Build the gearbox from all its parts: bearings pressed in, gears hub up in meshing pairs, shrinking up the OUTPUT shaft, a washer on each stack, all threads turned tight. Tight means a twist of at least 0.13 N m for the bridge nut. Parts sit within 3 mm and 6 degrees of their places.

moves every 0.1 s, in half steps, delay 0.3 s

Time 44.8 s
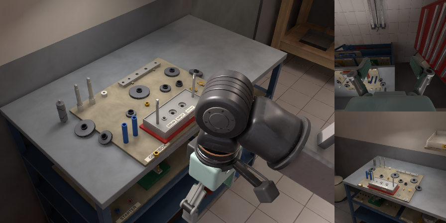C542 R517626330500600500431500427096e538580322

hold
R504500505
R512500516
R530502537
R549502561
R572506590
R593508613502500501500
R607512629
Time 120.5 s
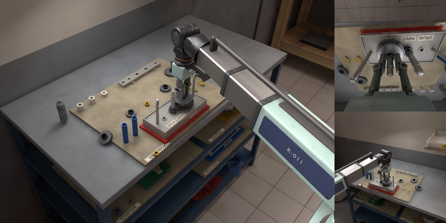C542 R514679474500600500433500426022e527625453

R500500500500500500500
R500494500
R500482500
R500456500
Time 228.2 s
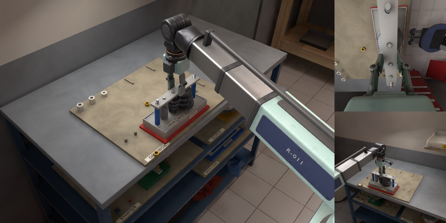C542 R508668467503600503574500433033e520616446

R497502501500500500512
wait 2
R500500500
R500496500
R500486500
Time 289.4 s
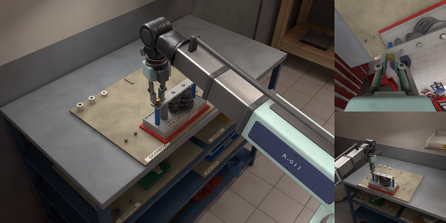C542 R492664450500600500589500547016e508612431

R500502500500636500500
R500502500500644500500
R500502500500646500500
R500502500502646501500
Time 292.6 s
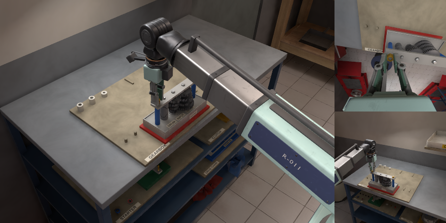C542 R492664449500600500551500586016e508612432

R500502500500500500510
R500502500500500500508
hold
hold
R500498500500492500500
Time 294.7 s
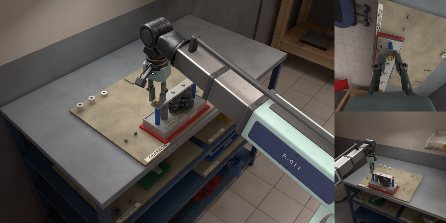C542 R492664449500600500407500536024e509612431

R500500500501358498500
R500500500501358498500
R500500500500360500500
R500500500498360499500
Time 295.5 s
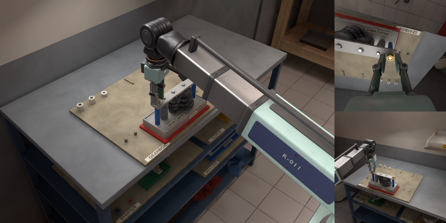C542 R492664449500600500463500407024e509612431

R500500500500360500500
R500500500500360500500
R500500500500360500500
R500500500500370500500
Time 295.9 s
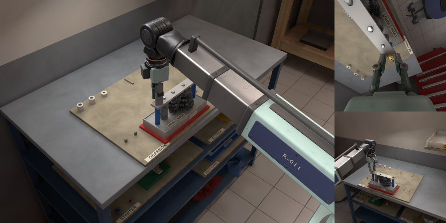C542 R492664449500600500539500408024e509612431

R500500500500388500500
R500500500500418500500
R500500500500452500500
hold
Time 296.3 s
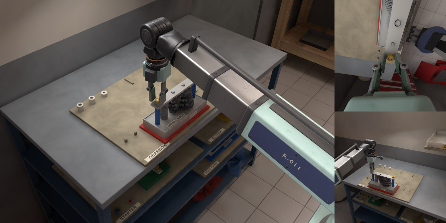C542 R492664449500600500592500461024e509612431

hold
R500500500500498500483
hold
hold
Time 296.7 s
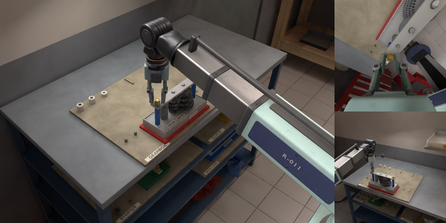C542 R492664449500600500600500496024e509612431

hold
hold
hold
R500500500500512500500
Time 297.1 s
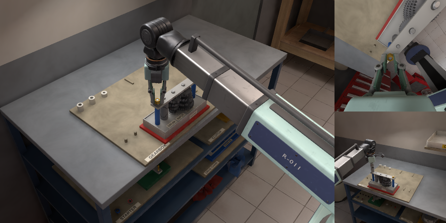C542 R492664449500600500600500497016e509612431

R500500500500536500500
R500500500500568500500
R500500500500602500500
R500500500500624500500
R500500500500636500500
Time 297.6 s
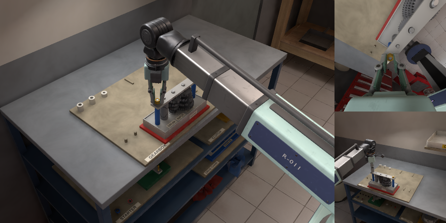C542 R492664449500600500600500490016e509612431

R500500500500642500500
R500500500500644500500
R500500500500644500500
R500500500500644500500
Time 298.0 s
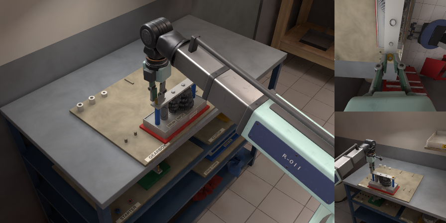C542 R492664449500600500576500435016e509612431

R500500500500644500500
R500500500500644500500
R500500500500644500500
R500500500500646500500
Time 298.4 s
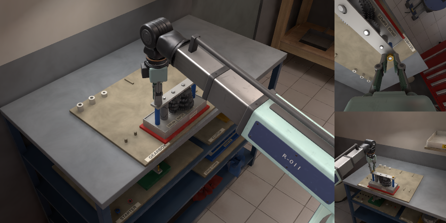C542 R492664449500600500506500400016e509612431

R500500500500646500500
R500500500500644500500
R500500500500644500500
R500500500500644500500
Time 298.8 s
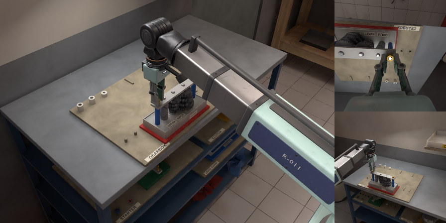C542 R492664449500600500433500426016e509612431

R500500500500644500500
R500500500500644500500
R500500500500644500500
R500500500500644500500
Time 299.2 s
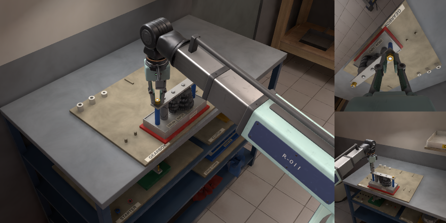C542 R492664449500600500400500496016e509612431

R500500500500644500500
R500500500500646500500
R500500500500646500500
R500500500500644500500
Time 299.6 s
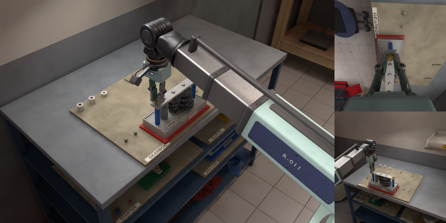C542 R492664449500600500428500569016e509612431

R500500500500634500500
R500500500500614500500
R500500500500584500500
R500500500500550500500
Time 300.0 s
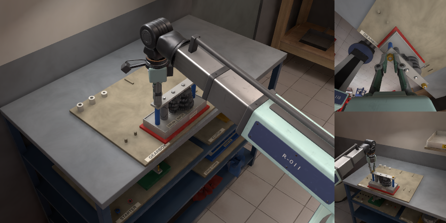C542 R492664449500600500499500600016e509612431

hold
hold
hold
hold
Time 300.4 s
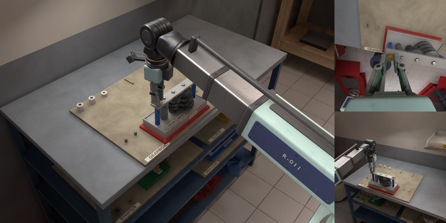C542 R492664449500600500550500587016e509612431

R500500500500500500510
R500500500500500500508
hold
hold
R500500500500496500500
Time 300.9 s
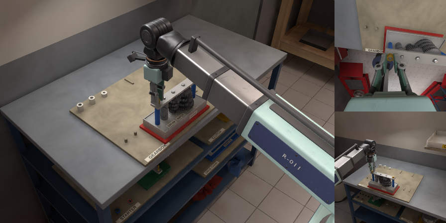C542 R492664449500600500553500585016e509612431

R500500500500476500500
R500500500500448500500
R500500500500414500500
R500500500500386500500
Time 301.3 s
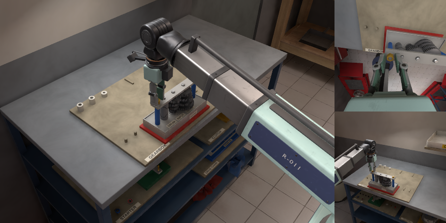C542 R492664449500600500553500585024e509612431

R500500500500368500500
R500500500500360500500
R500500500500356500500
R500500500500356500500
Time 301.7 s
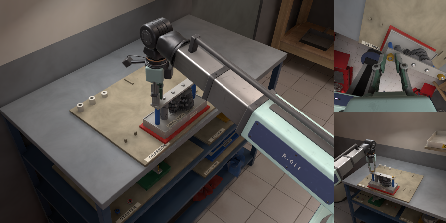C542 R492664449500600500516500599024e509612431

R500500500500356500500
R500500500500356500500
R500500500500356500500
R500500500500356500500
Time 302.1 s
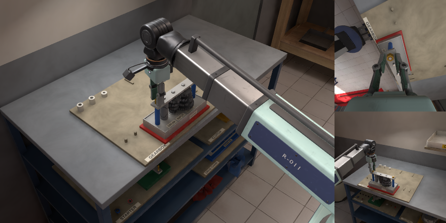C542 R492664449500600500442500581024e509612431

R500500500500356500500
R500500500500356500500
R500500500501356498500
R500500500501356498500
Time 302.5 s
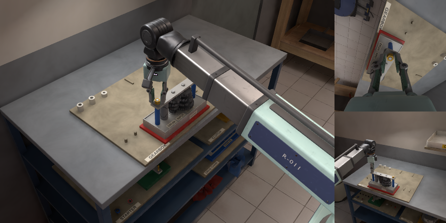C542 R492664449500600500401500515024e509612431

R500500500500356500500
R500500500500356500500
R500500500500356500500
R500500500500354500500
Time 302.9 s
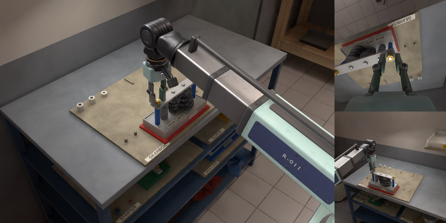C542 R492664449500600500420500440024e509612431

R500500500500354500500
R500500500500356500500
R500500500500356500500
R500500500501356498500
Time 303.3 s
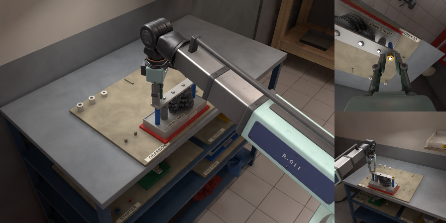C542 R492664449500600500487500401024e509612431

R500500500501356498500
R500500500500360500500
R500500500500376500500
R500500500500398500500
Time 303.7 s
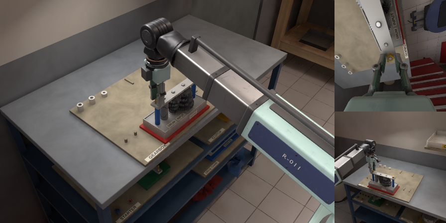C542 R492664449500600500562500422024e509612431

R500500500500434500500
hold
R500500500500486500500
R500500500500496500483
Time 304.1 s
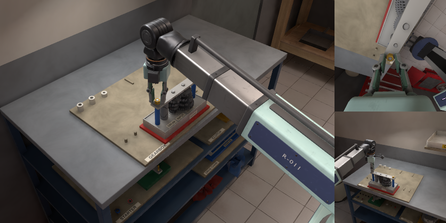C542 R492664449500600500598500481024e509612431

hold
hold
hold
hold
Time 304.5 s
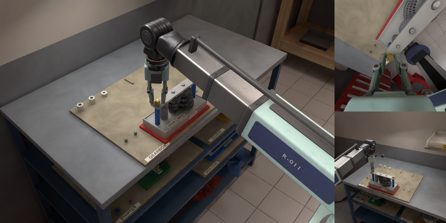C542 R492664449500600500600500497024e509612431

hold
R500500500500504500500
R500500500500524500500
R500500500500550500500
R500500500500586500500
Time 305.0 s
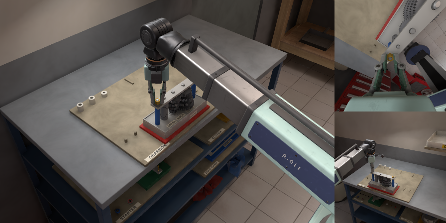C542 R492664449500600500600500497016e509612431

R500500500500614500500
R500500500500632500500
R500500500500640500500
R500500500500644500500
